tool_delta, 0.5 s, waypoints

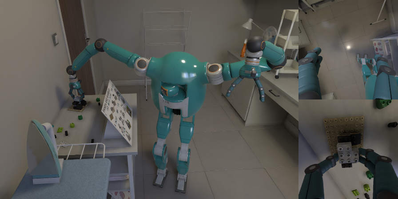R -572 786 1413, 1 100 -1, 97 -1 -24, 41, tips 0 -28 145, 12 30 146, -12 30 146. L 446 468 851, -7 98 -21, -95 0 30, 126, tips 0 75 145, 12 -74 147, -12 -74 147. Base. Camera 1618, 0 49 87, 100 1 0

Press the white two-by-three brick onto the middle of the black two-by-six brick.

R500500503499500500485t500518495i500485497m500485497 L500503498500500500500 B500500500
